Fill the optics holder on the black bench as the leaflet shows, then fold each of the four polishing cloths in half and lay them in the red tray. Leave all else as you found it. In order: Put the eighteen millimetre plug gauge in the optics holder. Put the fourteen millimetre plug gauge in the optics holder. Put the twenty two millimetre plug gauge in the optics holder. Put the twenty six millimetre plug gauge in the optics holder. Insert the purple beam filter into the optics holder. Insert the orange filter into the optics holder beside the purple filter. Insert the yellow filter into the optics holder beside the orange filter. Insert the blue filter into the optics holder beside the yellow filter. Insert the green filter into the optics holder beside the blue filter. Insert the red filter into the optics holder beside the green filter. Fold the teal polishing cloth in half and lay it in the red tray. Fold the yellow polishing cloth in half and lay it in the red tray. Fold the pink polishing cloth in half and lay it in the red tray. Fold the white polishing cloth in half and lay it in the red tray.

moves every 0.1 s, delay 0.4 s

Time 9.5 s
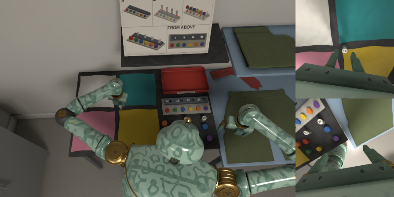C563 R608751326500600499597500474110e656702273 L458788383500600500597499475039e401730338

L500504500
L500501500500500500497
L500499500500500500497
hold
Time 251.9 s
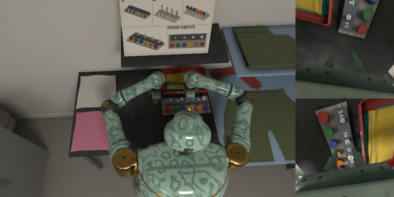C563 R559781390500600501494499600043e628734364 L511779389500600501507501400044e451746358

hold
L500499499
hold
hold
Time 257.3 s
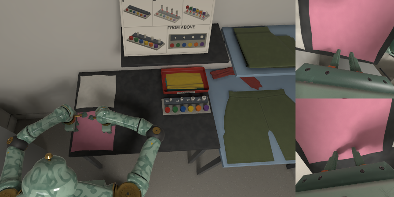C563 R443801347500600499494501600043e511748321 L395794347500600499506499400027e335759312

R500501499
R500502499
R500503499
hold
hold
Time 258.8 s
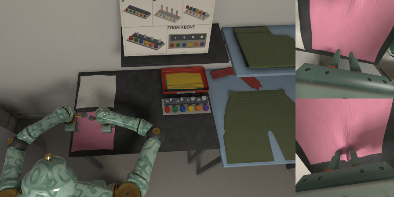C563 R443803347500600499494501600030e511749321 L395794347500600499506499400027e335759312

hold
hold
R500503500500500500509 L500501500
R500503500500500500518 L500503499
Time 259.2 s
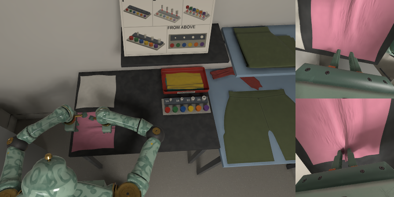C563 R443803347500600499494501600017e511749321 L394794347500600499506499400027e335759312

L500504498
R501503499500500500510 L500504498
L501504498
L501504498
R500502498 L501503498
R500501498 L500503498
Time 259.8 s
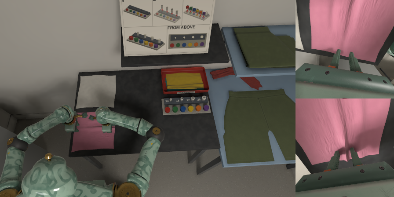C563 R443803347500600499494501600034e511749321 L394795347500600499506499400027e335760311

R500498498 L500504498
R501495498500500500490 L500504498
R501494497500500500490 L500504498
R500496495500500500493 L500503498
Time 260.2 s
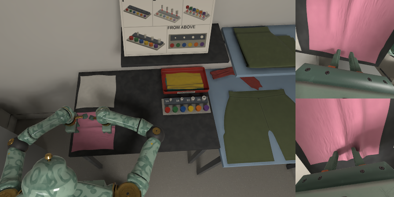C563 R443803347500600500494500600043e511749321 L395797346500600499506499400027e335761311

R500499494 L500503498
R500500495 L500503498
R500500497 L500503499
L500501499
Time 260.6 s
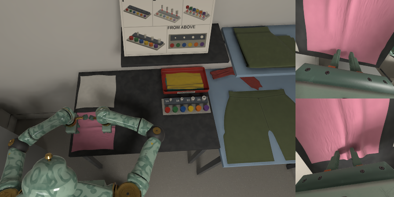C563 R443801346500600499494501600033e512748321 L395799345500600499506499400027e335763310

R500499499
hold
hold
R500494499 L500502500
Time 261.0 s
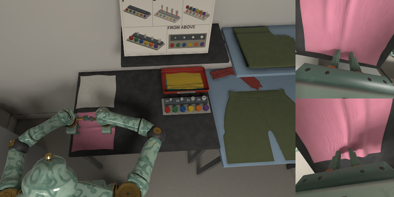C563 R443801345500600499494501600027e512747321 L395800345500600499506499400027e335764309

R500488499 L500505500
R500485499 L500506500
R500486500 L500505500
R500491500
hold
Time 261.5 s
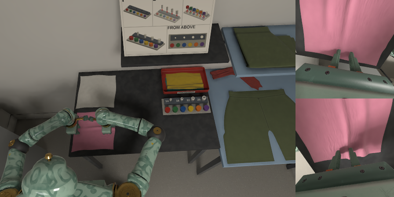C563 R443800345500600499494501600027e512747321 L395801345500600499506499400027e335764309

hold
R500500499
L500502499500500499493
hold
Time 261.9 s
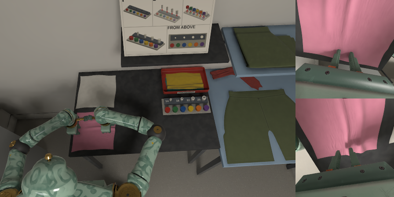C563 R443795344500600500494500600027e512743322 L395802345500600500506500400027e335766309

L500502499500500500490
hold
L500502499499500500509
hold
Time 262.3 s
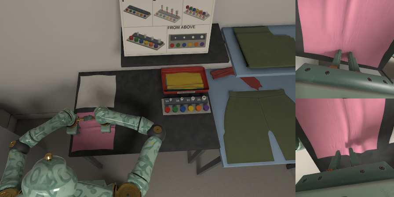C563 R443795344500600499494501600027e512743322 L395802345500600500506500400021e335766309

hold
hold
L500502500500500500493
hold
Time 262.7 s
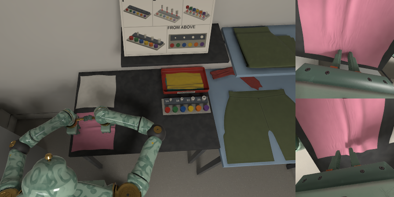C563 R443795344500600499494501600027e512743322 L395802345500600499506499400021e335766309

hold
hold
L500502499500500500495
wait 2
L500502498499500500497
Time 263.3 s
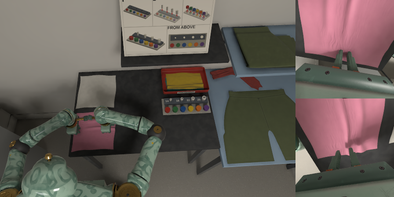C563 R443795344500600499494501600027e512743322 L395802345500600500506500400014e335766309

L500502498499500500497
hold
L500502499500500499495
hold
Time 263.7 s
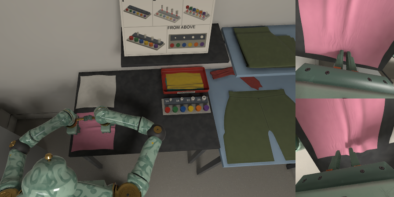C563 R443795344500600499494501600027e512743322 L395802345500600500506500400010e335766309

hold
hold
hold
hold
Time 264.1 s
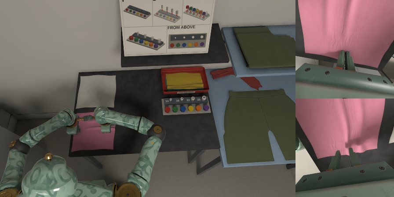C563 R443795344500600499494501600027e512743322 L395802345500600500506500400004e335766309

L500499498
L500496498500501500513
L500495499
L500495499500500500528
L500497498
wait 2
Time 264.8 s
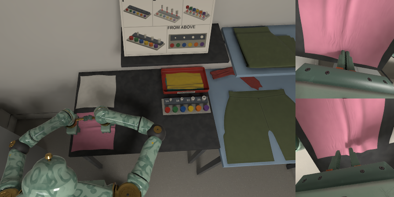C563 R443795344500600499494501600027e512743322 L395802345500600500506500400013e335765309

hold
hold
hold
hold
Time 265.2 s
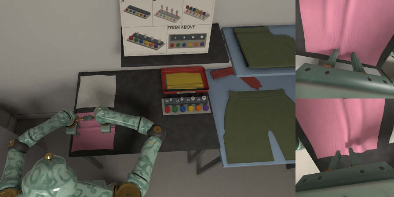C563 R443795344500600499494501600027e512743322 L395800345500600500506500400041e334764309

L500502499
L500505499
L500506500
L500505500e503507498
L500504499e503506499
Le502504499
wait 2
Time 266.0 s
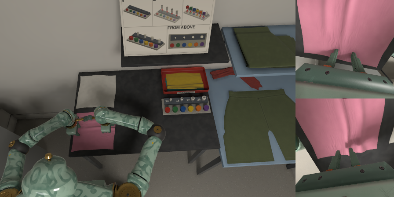C563 R443795344500600499494501600027e512743322 L395802345500600500506500400041e335765309

L500504499499500500494
hold
hold
hold
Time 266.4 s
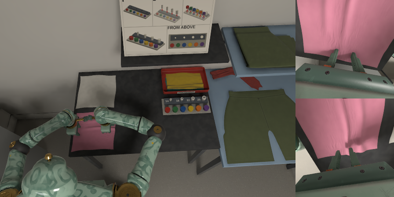C563 R443795344500600499494501600027e512743322 L395802345500600500506500400040e335766308

L501504499499500500494
hold
L500504498499500500493
hold
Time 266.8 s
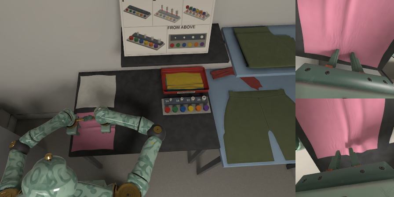C563 R443795344500600499494501600027e512743322 L395802345500600500506500400036e335766308

L500504498500500500494
hold
L500504498499500500493
hold
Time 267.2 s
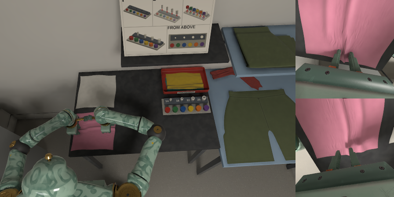C563 R443795344500600499494501600027e512743322 L395802345500600500506500400025e335766309

hold
hold
hold
hold
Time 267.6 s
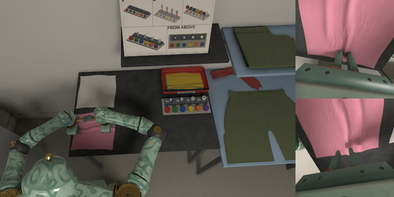C563 R443795344500600499494501600027e512743322 L395802345500600500506500400016e335766309

L500504499499500499495
hold
hold
hold
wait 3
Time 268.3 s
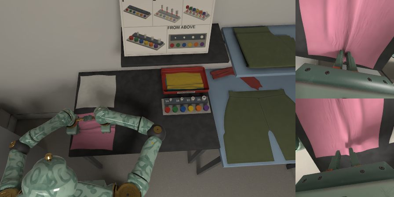C563 R443795344500600499494501600027e512743322 L395802345500600500506500400012e335766308

L500500500500500500500
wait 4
L500500499
L500500499500500500497
L500499498
L500499498500500500495
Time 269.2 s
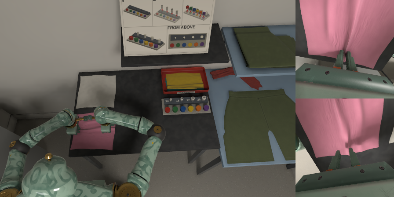C563 R443795344500600499494501600027e512743322 L395802345500600500506500400010e335766309

hold
hold
hold
hold
hold
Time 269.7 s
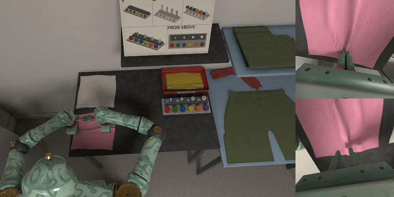C563 R443795344500600499494501600027e512743322 L395802345500600500506500400002e335766309

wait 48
L500497500
L500495500
L500492499
L500490499
L500488500
L500488499
L499489499
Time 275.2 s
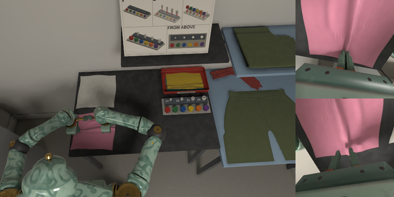C563 R443795344500600499494501600027e512743322 L395801345500600500506500400002e335765309

L499491499
L500493500
L500495500
hold
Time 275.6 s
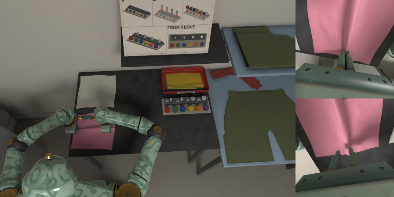C563 R443795344500600499494501600027e512743322 L395796345500600500506500400002e334761310

hold
hold
R499504499500500500514
R498508498
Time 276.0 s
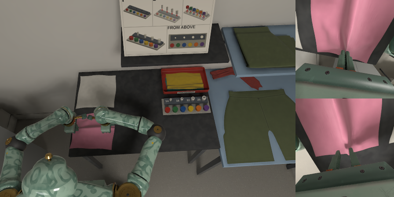C563 R443795344500600499494501600027e512743322 L395794345500600500506500400002e334759311

R498511498
R498512498
R499512498
R500510499
R500508500
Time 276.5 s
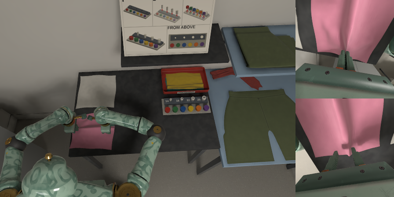C563 R443797344500600499494501600041e512744322 L394794345500600500506500400002e334759311

R500506500
R500503499
hold
hold
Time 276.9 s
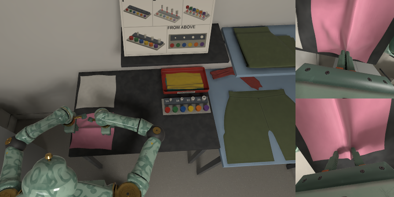C563 R442801344500600499494501600041e512747321 L394794345500600500506500400002e334759311

R500503499500500500492
hold
hold
hold
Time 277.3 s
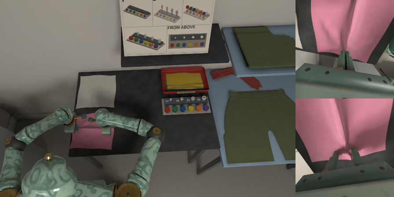C563 R442803344500600499494501600041e512748321 L394794345500600500506500400002e334759311

R500503500500500500492
hold
hold
hold
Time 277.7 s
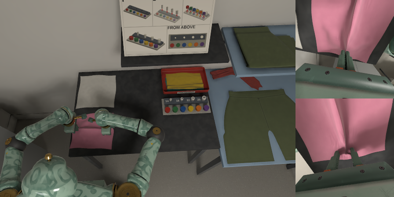C563 R442803344500600499494501600034e512748321 L395794345500600500506500400002e334759311

R500503500500500500493
hold
hold
hold
R500503499500500500493
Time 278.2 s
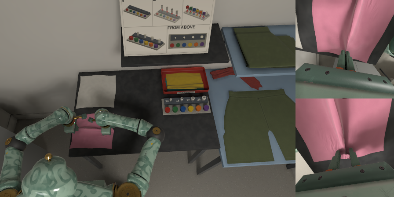C563 R442803344500600499494501600022e511748321 L395794345500600500506500400002e334759311

hold
hold
hold
hold
hold
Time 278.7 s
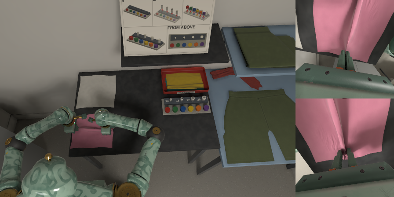C563 R442803344500600499494501600017e511748321 L394794345500600500506500400002e334759311

R500500499 L500498500
R500497499500500500504 L500496500
R500495500 L500496499
R500494500 L500496499
hold
R500498499
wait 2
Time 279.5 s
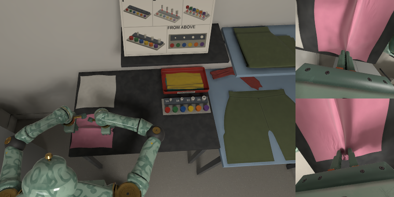C563 R442802344500600499494501600021e511747322 L394793345500600500506500400002e333758312

R500499500
hold
hold
L501500499
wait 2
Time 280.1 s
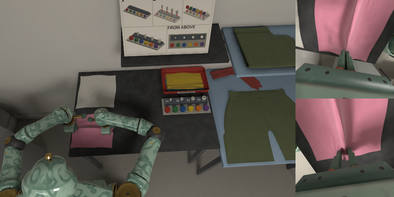C563 R442801344500600499494501600021e511747322 L394792345500600500506500400002e333757312

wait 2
R501503499
R502505499
R502506500
R501505500500500500506
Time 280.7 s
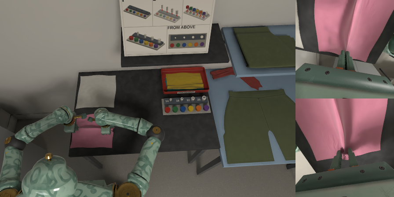C563 R442801344500600499494501600021e511747322 L395792345500600500506500400002e334757312

hold
R500503499500500500508
hold
hold
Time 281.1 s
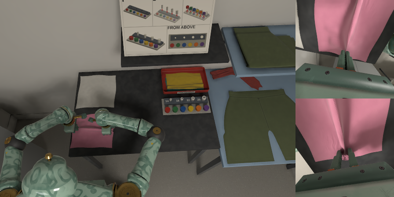C563 R443803344500600499494501600023e512748321 L395792345500600500506500400002e334757312

hold
R500503498500500500509
L500499500
hold
hold
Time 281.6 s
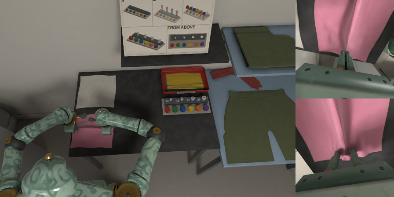C563 R443803344500600499494501600033e512748321 L395792345500600500506500400002e334757312

R500503498500500501510
hold
hold
hold
hold
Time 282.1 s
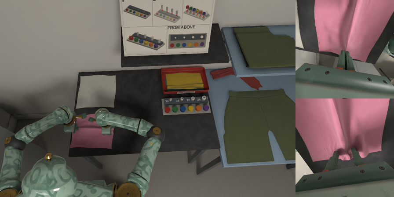C563 R443803344500600500494500600041e512748321 L395792345500600500506500400002e334757312

hold
R500503497500500500507
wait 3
R500503498500500500508
hold
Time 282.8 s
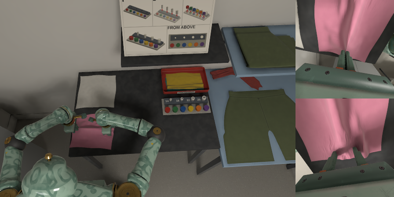C563 R443803344500600500494500600050e512748321 L395792345500600500506500400002e334757312

hold
hold
hold
hold
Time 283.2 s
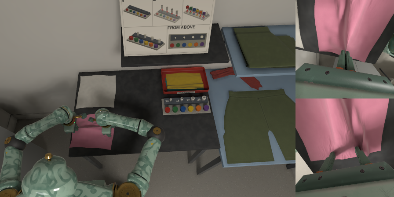C563 R443803344500600500494500600062e512748321 L395792345500600500506500400002e334757312

R500499497
R500496498500500500490
R501495501
R503496503500500500487
R503498504
R502500504
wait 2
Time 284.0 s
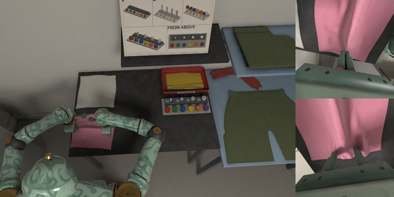C563 R443802344500600500494500600052e512747321 L395792345500600500506500400002e334757312

hold
R498499499
R495498499
R494499499
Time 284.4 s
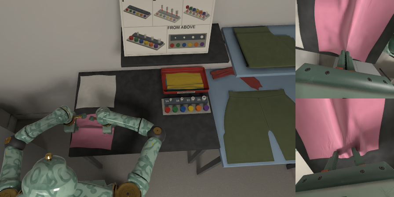C563 R444801346500600499494501600043e512747321 L395792345500600500506500400002e334757312

R494501499
R497503499
R499504500
R500505500
R500504499
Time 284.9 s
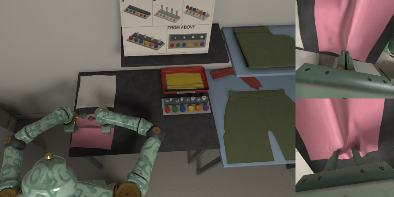C563 R442801345500600499494501600043e511747322 L395792345500600500506500400002e334757312

R500503499
hold
hold
R500503499500500500492
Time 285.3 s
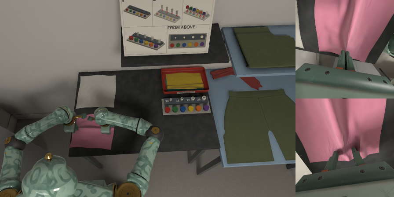C563 R441803346500600499494501600043e510748322 L395792345500600500506500400002e334757312

hold
hold
hold
R500503499500500500494
hold
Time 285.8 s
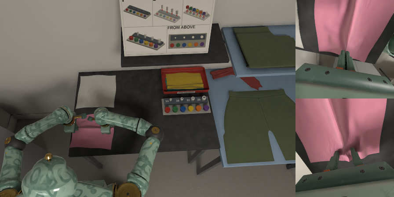C563 R441803345500600499494501600036e510748322 L395792345500600500506500400002e334757312

hold
hold
R500503500500500500492
hold
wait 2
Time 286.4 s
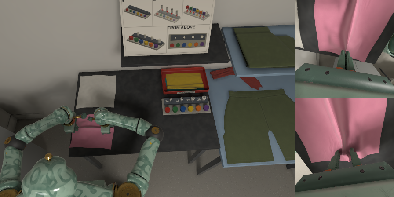C563 R441803345500600499494501600031e510748322 L395792345500600500506500400002e334757312

R500503500500500500494
hold
hold
hold
hold
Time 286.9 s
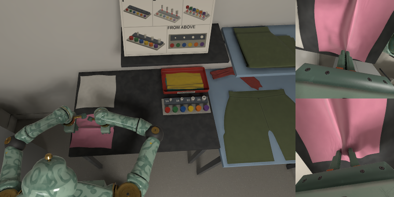C563 R441803345500600499494501600025e510748322 L395792345500600500506500400002e334757312

hold
R500500499
R500497499500500500504
R500495499
R500493499
hold
R500497500
hold
